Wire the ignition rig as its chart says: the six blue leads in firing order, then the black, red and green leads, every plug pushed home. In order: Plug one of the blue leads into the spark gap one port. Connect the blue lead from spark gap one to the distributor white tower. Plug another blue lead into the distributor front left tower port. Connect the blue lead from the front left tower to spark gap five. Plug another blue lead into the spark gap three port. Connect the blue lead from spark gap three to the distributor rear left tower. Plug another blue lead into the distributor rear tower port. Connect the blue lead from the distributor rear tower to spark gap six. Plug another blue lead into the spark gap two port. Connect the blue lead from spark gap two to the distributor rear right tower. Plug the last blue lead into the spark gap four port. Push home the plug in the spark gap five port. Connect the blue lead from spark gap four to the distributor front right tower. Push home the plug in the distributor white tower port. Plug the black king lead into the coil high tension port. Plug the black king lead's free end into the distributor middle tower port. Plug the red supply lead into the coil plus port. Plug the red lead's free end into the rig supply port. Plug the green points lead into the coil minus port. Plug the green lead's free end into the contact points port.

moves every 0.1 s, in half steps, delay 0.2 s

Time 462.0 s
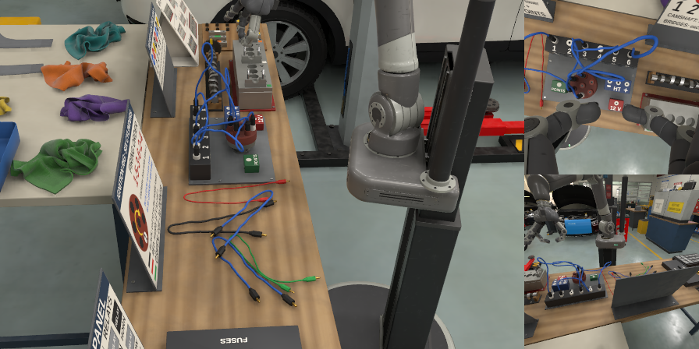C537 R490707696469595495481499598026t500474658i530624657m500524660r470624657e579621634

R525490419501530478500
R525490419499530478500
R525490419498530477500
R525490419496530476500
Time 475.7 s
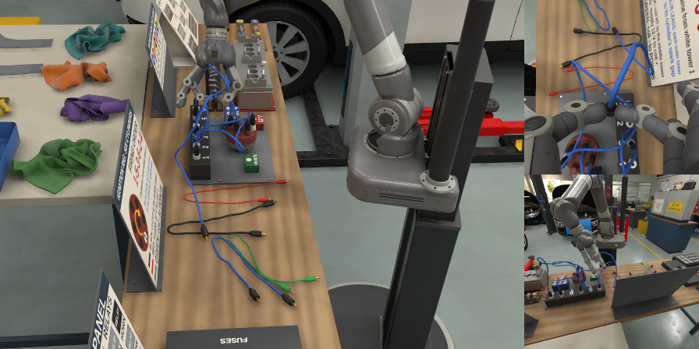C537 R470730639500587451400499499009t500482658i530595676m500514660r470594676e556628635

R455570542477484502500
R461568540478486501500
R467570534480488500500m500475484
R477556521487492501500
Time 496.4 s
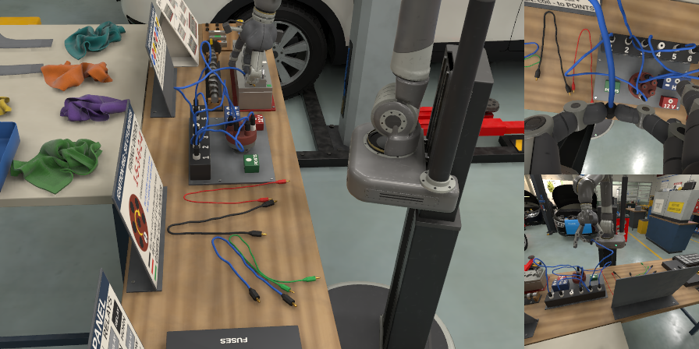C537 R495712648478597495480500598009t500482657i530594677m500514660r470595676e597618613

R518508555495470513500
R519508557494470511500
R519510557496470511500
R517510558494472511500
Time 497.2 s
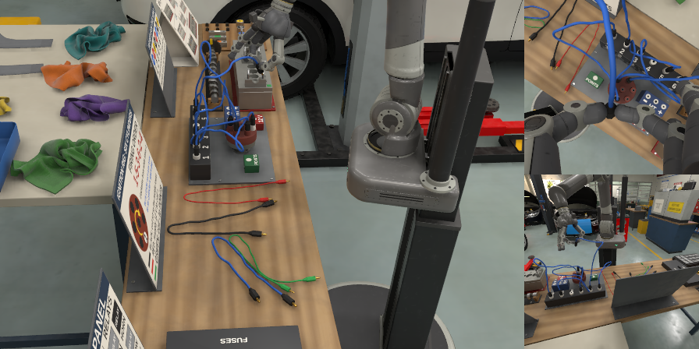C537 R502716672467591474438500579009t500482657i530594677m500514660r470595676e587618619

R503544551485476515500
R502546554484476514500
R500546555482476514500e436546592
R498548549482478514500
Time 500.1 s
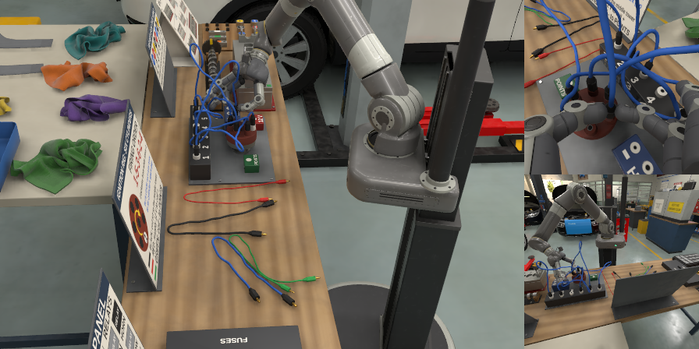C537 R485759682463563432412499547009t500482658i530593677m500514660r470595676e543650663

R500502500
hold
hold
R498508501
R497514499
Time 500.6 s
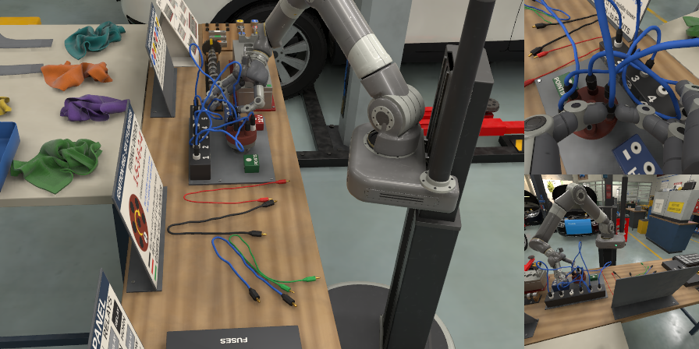C537 R485760682463563432412499547009t500482658i530593677m500514660r470595676e543650664

R497518499
R497518499
R498520501
R498524501
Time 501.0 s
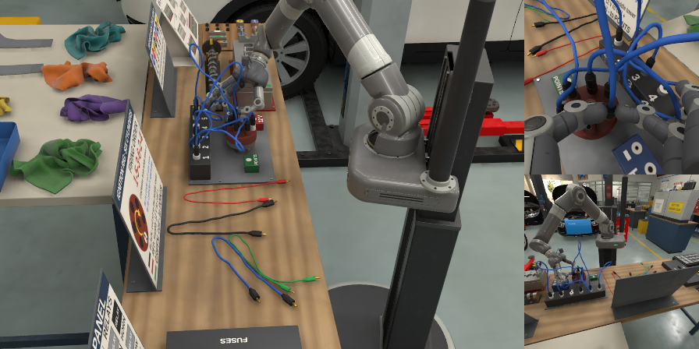C537 R484762682463563432412499547009t500482657i530593677m500514660r470595676e542651664

R498520501
hold
R498512501
R498508501
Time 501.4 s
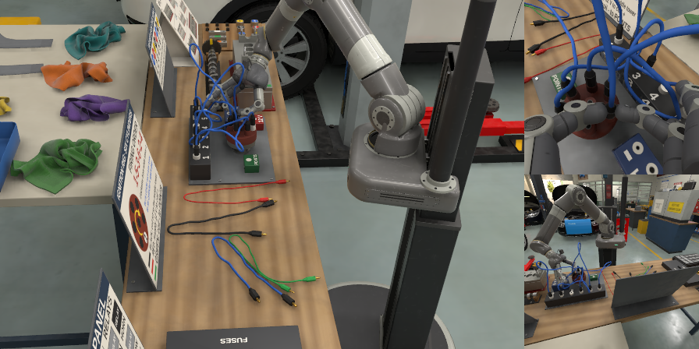C537 R485763682463563432412499547009t500482657i530593677m500514660r470595676e542652665

R498504501
R497500499
hold
hold
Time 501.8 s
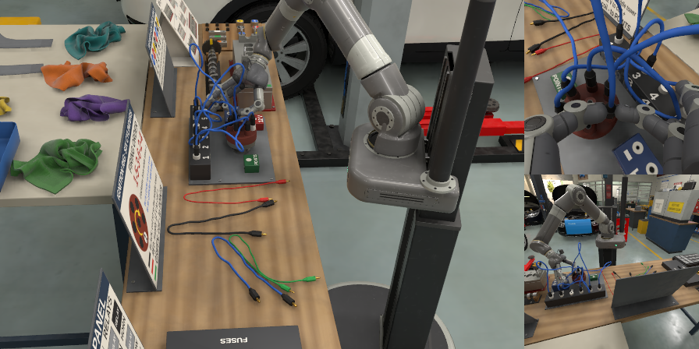C537 R485763682463563432412499547009t500482658i530593677m500514660r470595676e542652665

Rt500513492i500504498m500478486r500503499
R498500501t500500499i500516492m500495495r500514492
Rt500486501i500521489m500514500r500522487
R498500501500502500500t500480502i500526483m500521501r500519488
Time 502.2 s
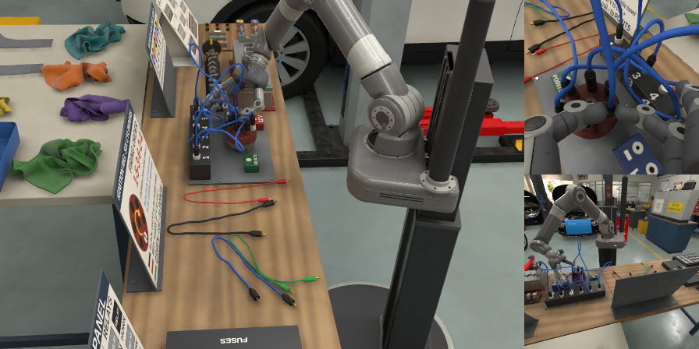C537 R484763682463563432412499547009t500482658i530593677m500514660r470595676e542652665

Rt500479503i500524482m500524503r500516489
Rt500481502i500522482m500514502r500511491
Rt500483502i500519483m500505501
Rt500483502i500514486
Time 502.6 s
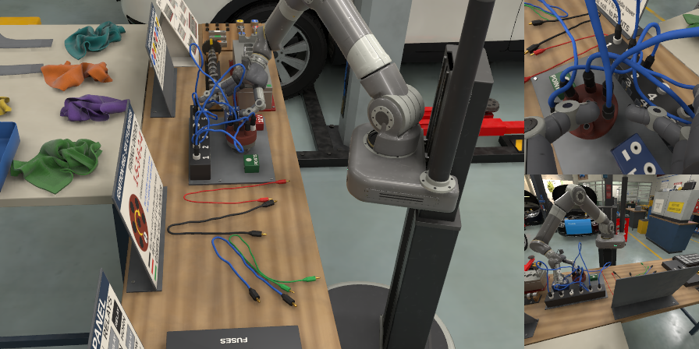C537 R484763682462563432412498547037t500471658i530614666m500531661r470617664e542652665

R506500495t500484502
R509496496t500484503i500503496
R513484499t500484503i500502498
R514470507t500485503e507486492
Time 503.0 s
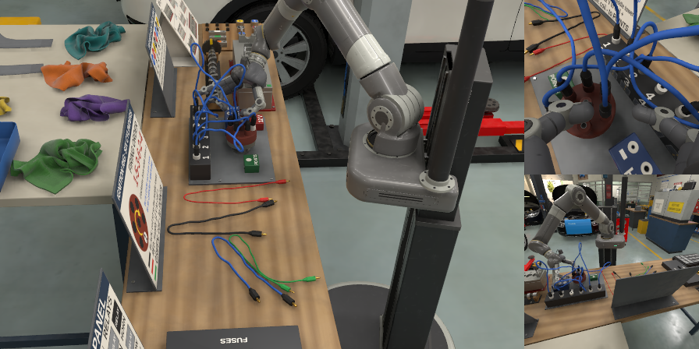C537 R483763683463563432412499547047t500465657i530629652m500536662r470624657e542652665

R514458518t500490502i500504495
R516444530t500500501i500505495
R524434544t500509499i500508491
R528424553t500512498i500512489
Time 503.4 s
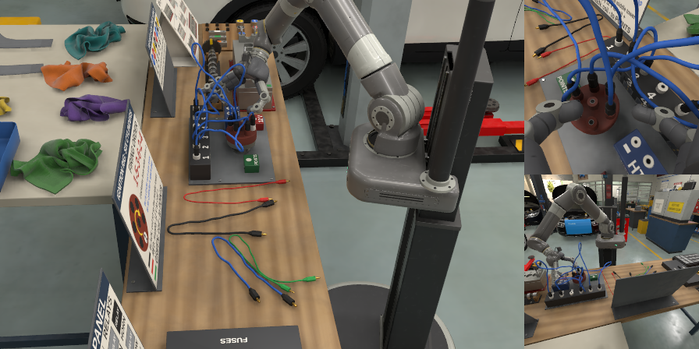C537 R486758684465563431412502547062t500451661i530621660m500536662r470625657e543650664

R534434557i500500501
R530438557t500506500i500499502
R524448548
R519462533t500501501
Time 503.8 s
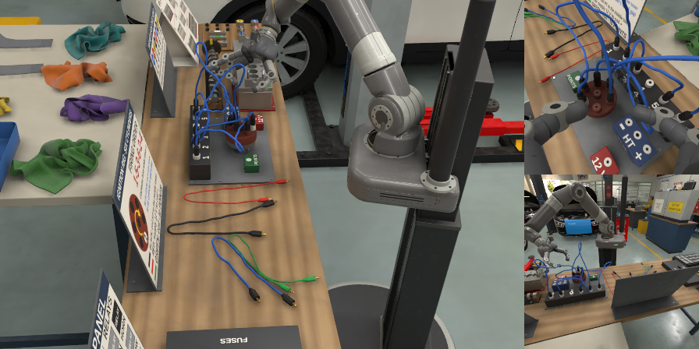C537 R492743695463563432412500548053t500460660i530627654m500536662r470625657e550646665

R511480519
Rt500500499i500499501
R501500502
hold
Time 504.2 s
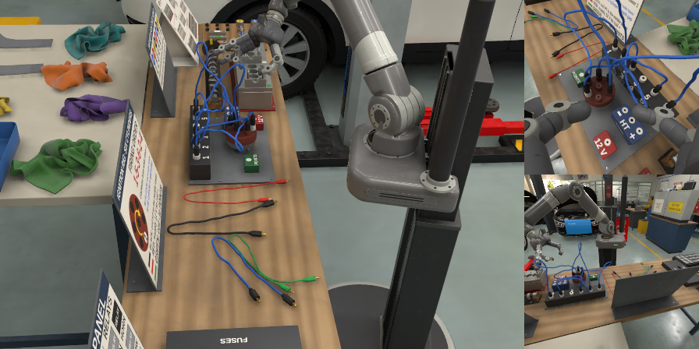C537 R496735703462563432412499548051t500462660i530626656m500536662r470625657e554646668

hold
hold
R503494497502502499500t500502498m500497498
R508488494505504496500t500511499m500489499
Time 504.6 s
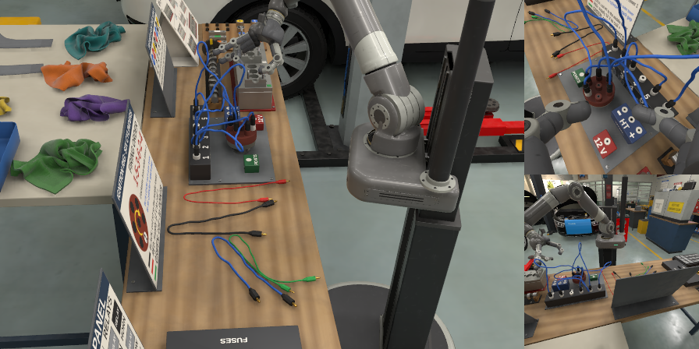C537 R496735703462563432412499548050t500462659i530625657m500536662r470625657e554646668

R517480490512508492500t500504499i500499501m500493498r500498502
R522472486517514490500t500501500i500499500m500499500r500500499
R527466481520516487500t500505500m500496500
R531464482521516484500t500508498i500499501m500490497r500498501
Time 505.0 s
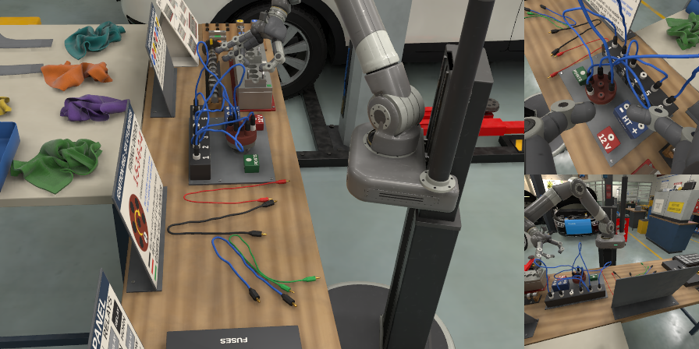C537 R498732702462568438415500552037t500468658i530625657m500528660r470624657e555642664

R529462481521518484500t500504500i500503497m500497500r500503498
R527464477520518482500t500504498i500504497m500494497r500503497
R524468470519518483500t500508497i500499501m500489495r500501499
R519472463517518484500t500499500i500503497m500498500r500504496
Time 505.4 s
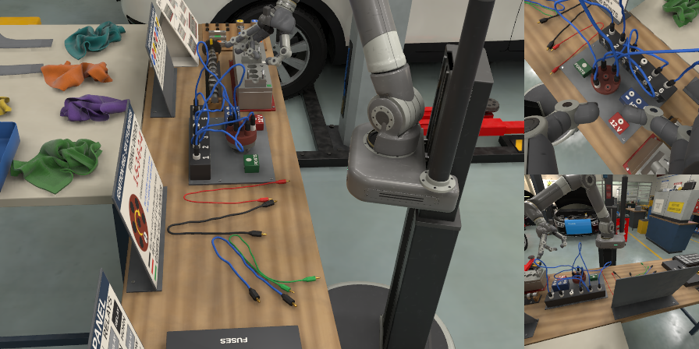C537 R505724698462581455423500564028t500473657i530621660m500523659r470620661e562629647

R514478454516520482500t500502499i500499500m500495499r500502498
R510482445514522483500t500497502i500503497m500508504r500505496
R509482441514524483500i500505496r500505496
R509482441514524483500i500503497
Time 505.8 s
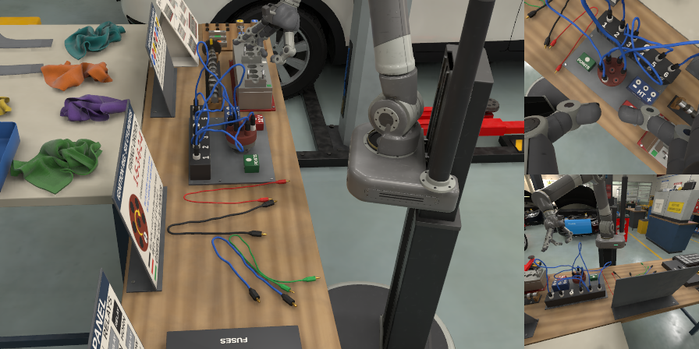C537 R509719689468590471434500575020t500475656i530620661m500518657r470618663e574621631

R507484442512524482500i500505496r500504496
R506486440509524481500i500502498
R505486443509524481500r500502498
R505484443509522481500
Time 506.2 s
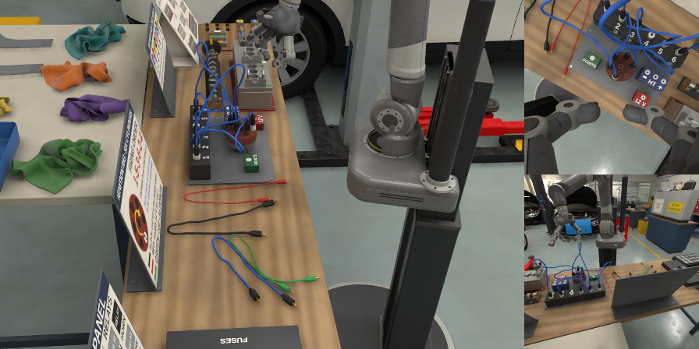C537 R511715677476596486449500586027t500474658i530623658m500524660r470623658e590618619

R507484442509522481500
R506488440506524480500
R504492437504526480500
R502496436504526480500
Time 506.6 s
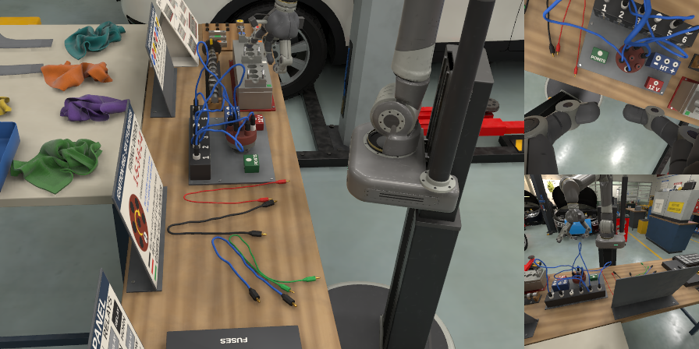C537 R513712664488599496466499594028t500473658i530625657m500524660r470625657e599618613

R501504429503526481500
R501510423501526482500
R499516419500526485500
R498520418500528485500
